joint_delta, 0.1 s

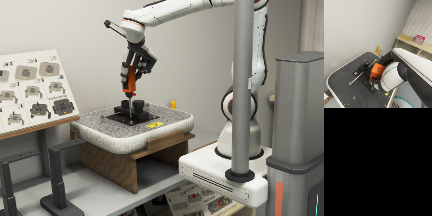R joints -32 -12 119 -68 79 104, 535 109 453, 38 13 -92, 33 -94 1, 35, tips 24 36 177, 33 93 178, 8 92 177, -14 61 79, -31 60 72. Torso joints 542. Base. Camera -692 1026 748, 72 -64 -27, -67 -74 -3

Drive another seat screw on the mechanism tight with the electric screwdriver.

R502502503503497500485t502541485i498478493m500483493r500500500l501500500 B500500500
